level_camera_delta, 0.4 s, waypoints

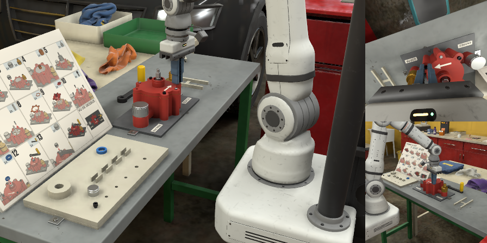R -9 474 1255, 0 100 0, -58 0 -81, 8. Camera 558, 1 44 90, 100 -1 0

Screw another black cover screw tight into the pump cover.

R500499500500417500515
